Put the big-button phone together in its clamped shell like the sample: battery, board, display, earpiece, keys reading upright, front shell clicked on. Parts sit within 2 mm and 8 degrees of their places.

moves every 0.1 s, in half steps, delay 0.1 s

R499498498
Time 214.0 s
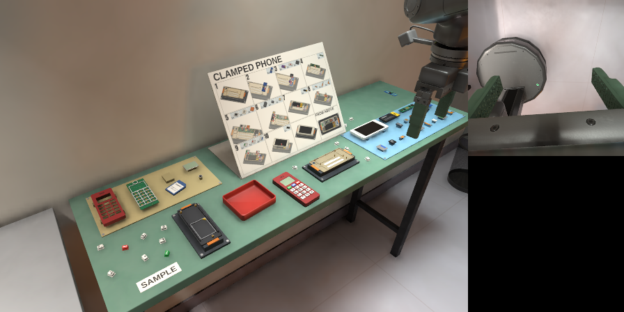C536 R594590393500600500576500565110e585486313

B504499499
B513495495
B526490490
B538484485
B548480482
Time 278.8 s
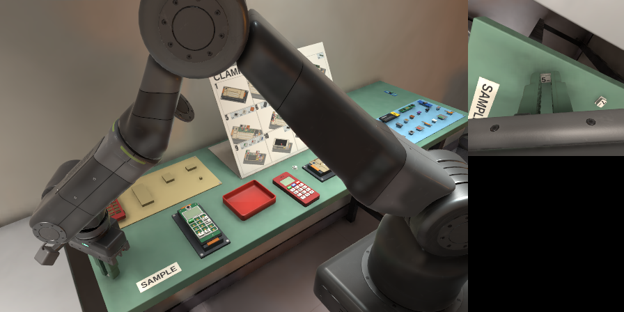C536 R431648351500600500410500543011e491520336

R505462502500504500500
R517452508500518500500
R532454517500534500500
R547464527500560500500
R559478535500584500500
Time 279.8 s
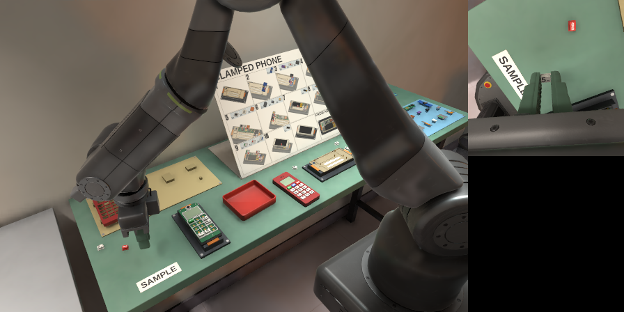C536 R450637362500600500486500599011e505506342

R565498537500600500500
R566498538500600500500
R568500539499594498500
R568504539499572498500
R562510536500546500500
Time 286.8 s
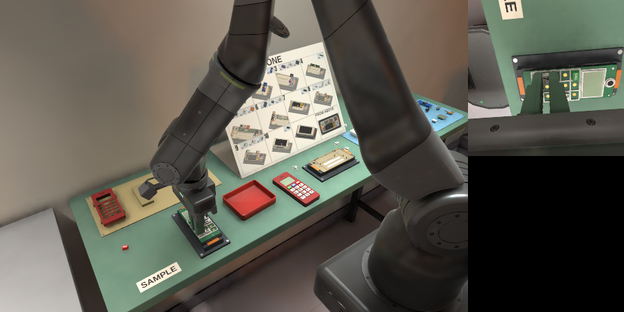C536 R475640372500600500444500583007e513501349

hold
hold
R503498501
hold
hold
R493486499498502501504
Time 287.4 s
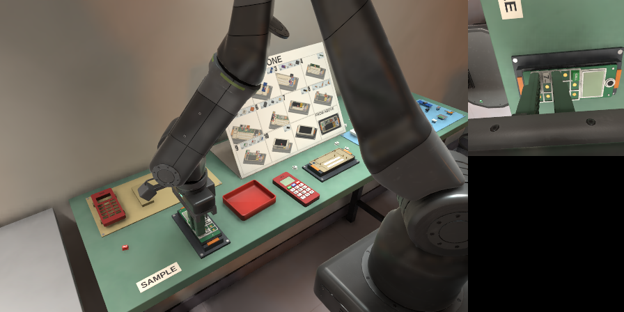C536 R475641372500600500444500583014e513501348

R477476497
R442480493501510502500
R408490486501520502500
R383496483500530500500
R373498485500534500500
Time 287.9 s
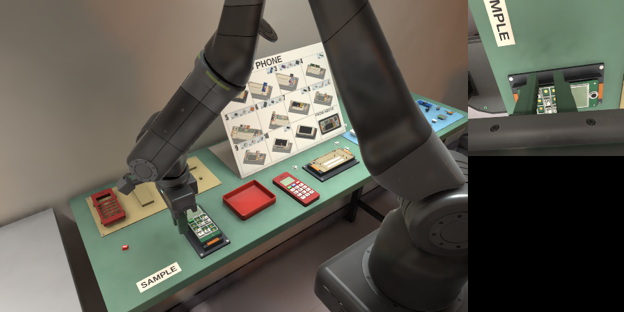C536 R463637371500600500451500587018e511502347

R379506484500532500500
R398514487500528500500
R437524491499518503500
R472532495499508503500
R495522498
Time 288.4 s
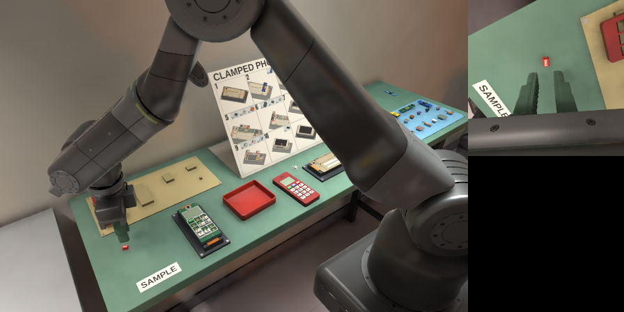C536 R434640368501600500475500597018e496515345

hold
hold
hold
R502506499
R502516499
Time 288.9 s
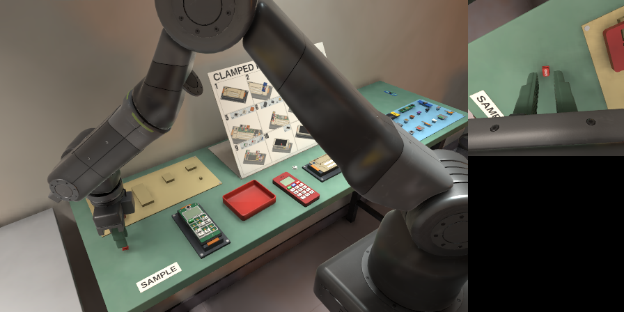C536 R433643367500600500476500597018e494518345

R502520499
R503518501
R503514501
R502508499
hold
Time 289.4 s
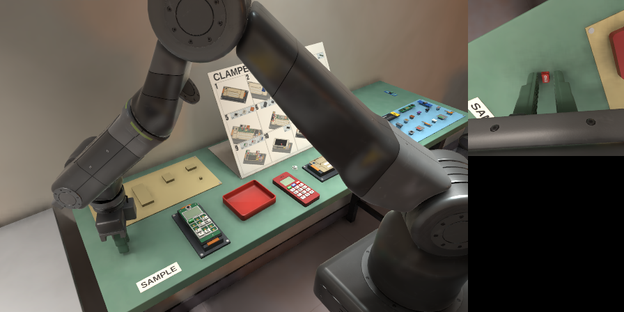C536 R433648367500600500476500597018e492520346

hold
R503498501500500500490
hold
hold
hold
hold
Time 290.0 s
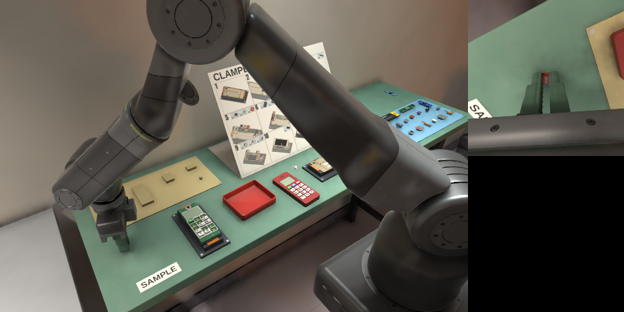C536 R433648368500600500476500597008e491521346

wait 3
R504480498500502500500
R506460499500508500500
R520450506501530502500
R534454513500558500500
R543466518500582500500
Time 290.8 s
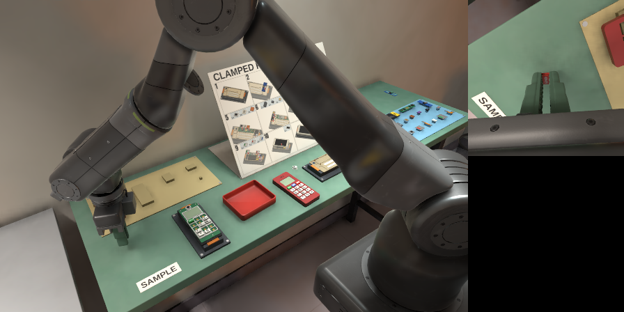C536 R435642368500600500486500599008e495516346

R548480518500596500500
R550490519500602500500
R548494520500604500500
R548498520500604500500
R548498520500604500500
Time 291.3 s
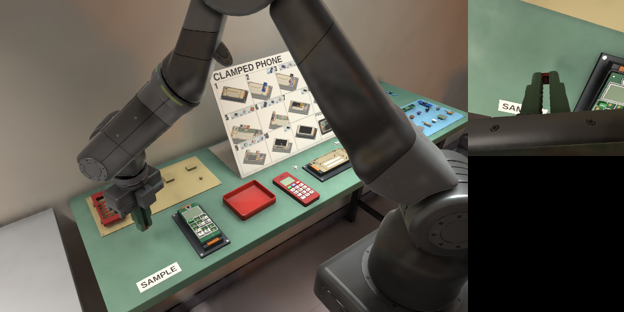C536 R447637373500600500566500575008e503508348

R550498519500604500500
R549498517500604500500
R548498518500604500500
R548500520500604500500
R550498519500604500500
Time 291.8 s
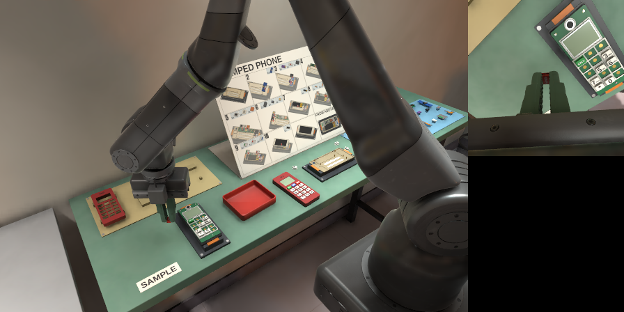C536 R460637377500600500599500489008e509504351

R553498520500600500500
R559504524500584500500
R562508525500564500500
R544514515500534500500
R520518506500512500500
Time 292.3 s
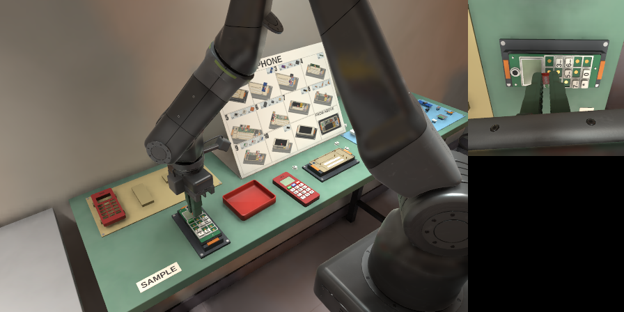C536 R474638383500600500560500420008e514501355

R505512502
R503504501
hold
hold
R502498499500498500506
hold
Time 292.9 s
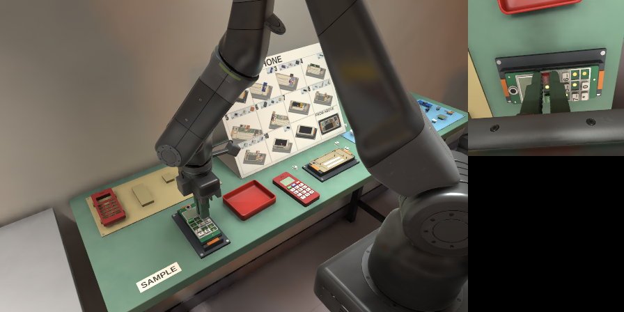C536 R477641384500600500555500417008e513502356

hold
hold
hold
hold
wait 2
R509486505501500502508
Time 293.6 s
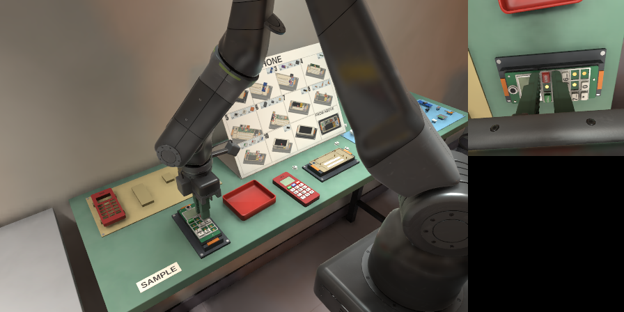C536 R477641384500600500556500417014e513502356

R517476514501498502500
R542480536500488500500
R566490558500474500500
R583496577500450500500
R593498585500428500500
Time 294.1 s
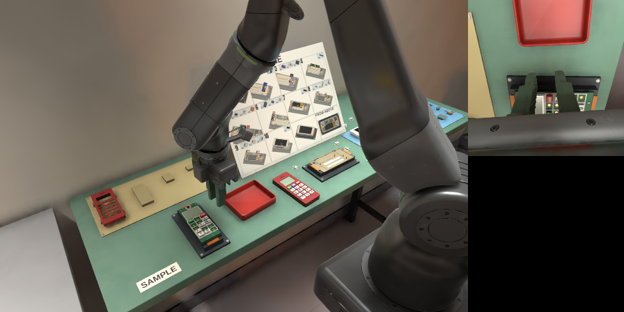C536 R487637393500600500567500426022e520498360

R597498588502414499500
R597498590502410499500
R597500590502408499500
R599500589502408499500
R598500587501410497500
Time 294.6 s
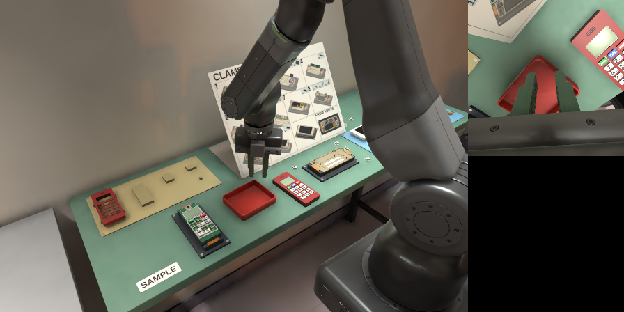C536 R513637416499600500600501496022e532497375

R596500586501414497500
R586502580502432499500
R574506567502454499500
R548518544502476499500
R525526522501490497500
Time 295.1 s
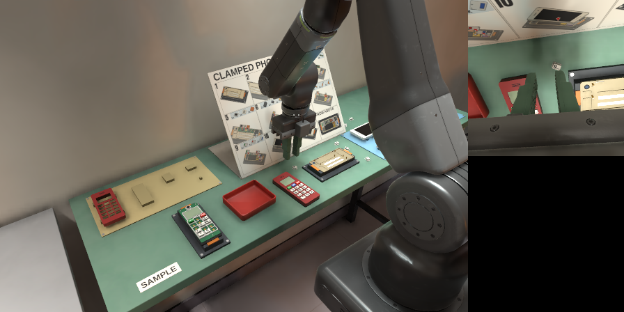C536 R536638436499600500584501554022e544499389

R508518507
hold
hold
hold
hold
hold
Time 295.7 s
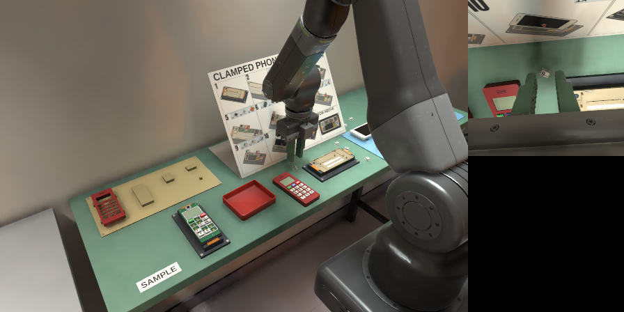C536 R537641438500600500583500555022e543502393

R499500498
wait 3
R502504495500468500496
R503508492500436500500
R504510494500418500500
R502510495500412500500
